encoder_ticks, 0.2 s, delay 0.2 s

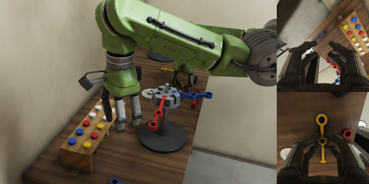R joints 11 -31 55 63 147 104 -41, 393 -256 19, 0 0 -100, -100 4 0, 2, tips 18 -10 146, 18 8 146, -18 8 146, -18 -10 146. L joints 17 -23 87 47 123 144 -119, 463 315 237, 0 0 -100, 71 -71 0, 30, tips 18 23 146, 18 -23 147, -18 -23 147, -18 23 147. Torso joints 803. Base. Camera 273 814 647, 24 -82 -52, -95 -30 3
2170,1695,2670,2763,3724,3233,1581,2,18,-10,146,18,8,146,-18,8,146,-18,-10,146,2244,1781,3043,2583,3452,3682,695,30,18,23,146,18,-23,147,-18,-23,147,-18,23,147,803,0,0,2048

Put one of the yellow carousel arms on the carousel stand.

2047,1807,2729,2709,3613,3424,1762,0,18,6,139,18,-15,134,-18,-14,134,-18,11,135,2243,1784,3040,2582,3452,3681,695,30,18,23,146,18,-23,146,-18,-23,146,-18,23,146,804,0,0,2048
